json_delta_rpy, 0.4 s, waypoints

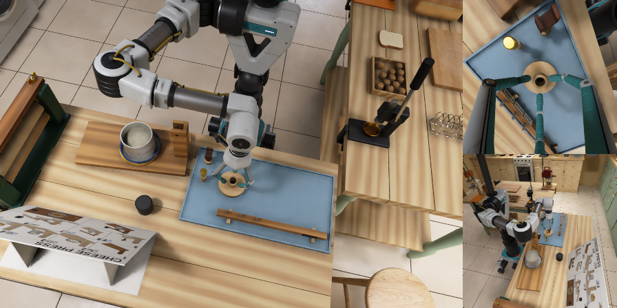R 473 47 69, 0 0 -100, -55 84 0, 46, tips 0 -29 200, 25 15 199, -25 14 199. Base. Camera 934 81 1079, -48 -6 -88, -26 96 8

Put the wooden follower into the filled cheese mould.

{"arm": {"position": {"x": -0.1, "y": -1.0, "z": -24.9}, "rotation": {"roll": 0.0, "pitch": -0.1, "yaw": 0.0}, "thumb": {"thumb_x": 0.0, "thumb_y": -0.5, "thumb_z": -0.1}, "index": {"index_x": -0.6, "index_y": 0.3, "index_z": 0.4}, "middle": {"middle_x": -0.6, "middle_y": 0.2, "middle_z": 0.1}}, "base": {"forward": 0.0, "left": -0.2, "turn_left": 0.0}}
